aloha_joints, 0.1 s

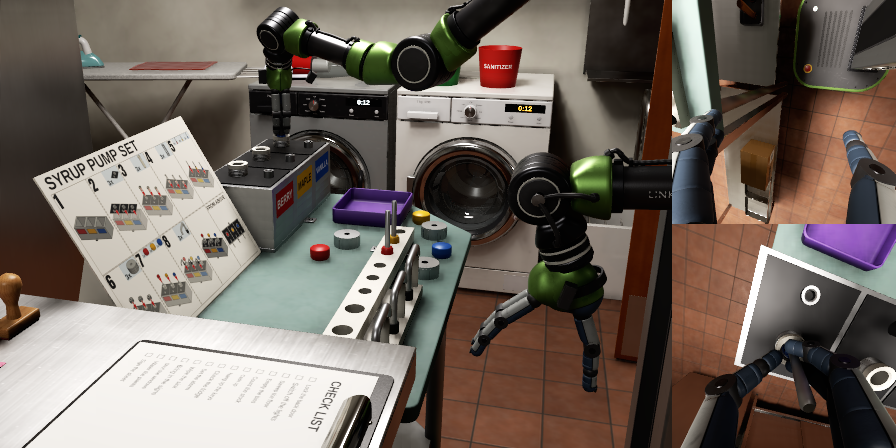R joints 19 43 61 -30 -77 -131, 701 -490 976, 0 0 -100, -37 93 0, 2, tips 0 -10 145, 12 9 146, -12 8 146. L joints -4 -53 138 1 -110 3, 131 218 846, 25 0 -97, -97 3 -25, 126, tips 0 75 145, 12 -74 147, -12 -74 147. Torso joints 661. Base. Camera 181 1076 1340, 23 -91 -34, -97 -24 -1
[-0.068, -0.923, 2.408, 0.013, -1.927, 0.045, 1.00, 0.000, 0.075, 0.145, 0.012, -0.074, 0.147, -0.012, -0.074, 0.147, 0.330, 0.753, 1.057, -0.525, -1.339, -2.286, 0.02, 0.000, -0.010, 0.145, 0.012, 0.009, 0.146, -0.012, 0.008, 0.146, 0.661, 0.000, 0.000, 0.000]

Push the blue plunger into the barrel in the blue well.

[-0.068, -0.925, 2.408, 0.013, -1.925, 0.045, 1.00, 0.000, 0.075, 0.145, 0.012, -0.074, 0.147, -0.012, -0.074, 0.147, 0.331, 0.772, 1.122, -0.516, -1.411, -2.330, 0.26, 0.000, -0.024, 0.145, 0.012, 0.025, 0.146, -0.012, 0.026, 0.146, 0.661, 0.000, 0.000, 0.000]
